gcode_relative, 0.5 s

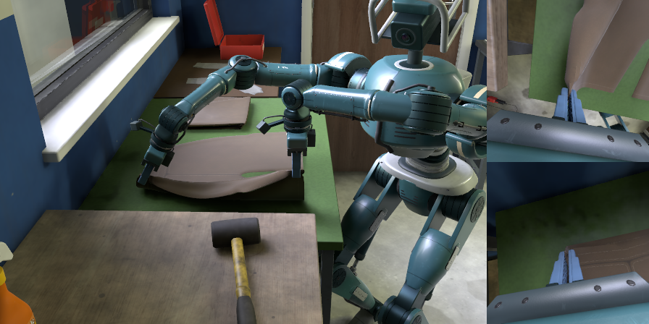R 665 -409 859, 36 -35 -87, -70 -72 0, 6. L 414 -55 930, 0 -1 -100, -69 -73 1, 4. Base. Camera 1215 754 1565, -54 -70 -47, -77 63 -4

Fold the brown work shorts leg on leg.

T1 G91 G1 X-7.4 Y-5.9 Z18.1 A0.0 B0.0 C0.0 S4.2
T2 G91 G1 X-39.5 Y-42.8 Z48.1 A0.0 B0.0 C-0.4 S0.0
